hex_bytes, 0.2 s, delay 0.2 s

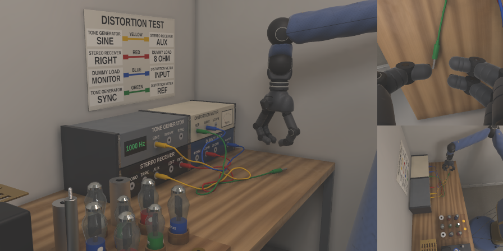R 286 307 1255, -1 100 0, -63 0 77, 23, tips 0 -24 159, 15 22 160, -15 22 160. Base. Camera 403, 0 19 98, 100 0 0

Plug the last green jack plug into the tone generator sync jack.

7EB7F580B7FE80383AD84800800800800800800800800800800800800
